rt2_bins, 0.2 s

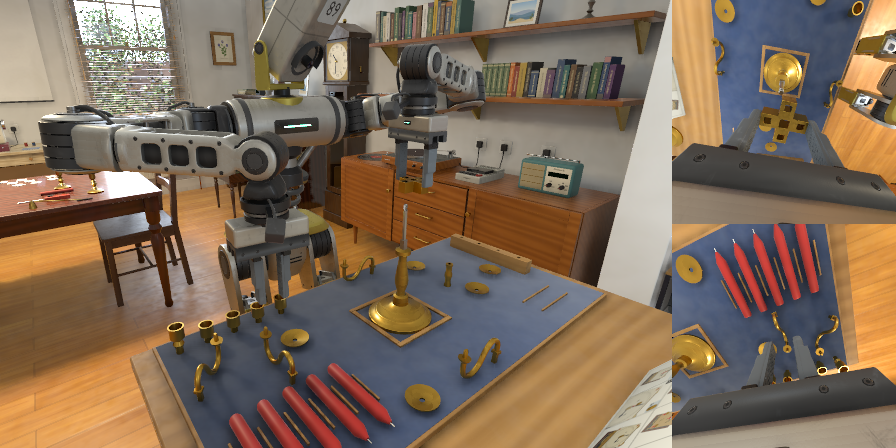R 455 -244 1013, 0 0 -100, -7 -100 0, 26. L 409 94 1136, 0 1 -100, -100 2 0, 62. Base. Camera 941 -452 1316, -78 52 -35, 56 83 -1

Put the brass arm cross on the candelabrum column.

0 128 128 128 128 128 128 194 134 112 122 128 128 137 133 128 128 128
